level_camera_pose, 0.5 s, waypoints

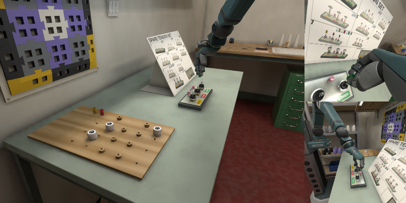R 230 263 897, 0 100 -1, -21 1 98, 5, tips 15 37 124, 24 57 125, 6 56 125. Base. Camera 375, 0 42 91, 100 0 0
R557566474500600499479501598005t500500500i500500500m500500500 B500500500

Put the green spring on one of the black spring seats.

R560566476500600499479501598000t500505498i499496499m501498499
